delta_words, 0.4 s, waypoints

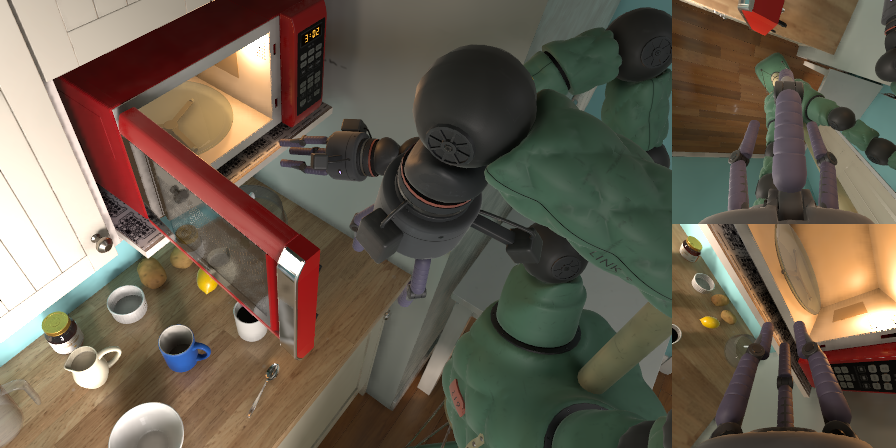R -43 637 697, -87 32 37, -29 -95 12, 28. L 93 439 322, -3 98 21, -14 -21 97, 74. Camera 1190, 5 77 64, 100 -6 0

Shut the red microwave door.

R right 57 down 90 near 22 tipnear 2 cw 1 tipright 5 L left 96 down 30 near 37 tipaway 20 ccw 1 tipleft 5 close 50
